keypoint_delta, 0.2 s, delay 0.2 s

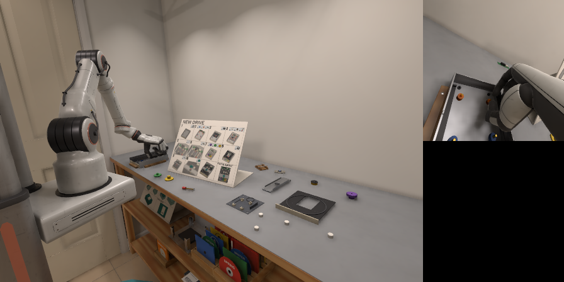R -350 399 1282, 19 98 7, 93 -21 32, 5, tips 24 48 154, 25 85 157, 9 63 98, -14 59 90, -30 56 82. Base. Camera 419, -2 23 97, 100 7 0

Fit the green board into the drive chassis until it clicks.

R500497500504499502496501499t500500500i500500500m500500506r500499502l500500501 B500500500
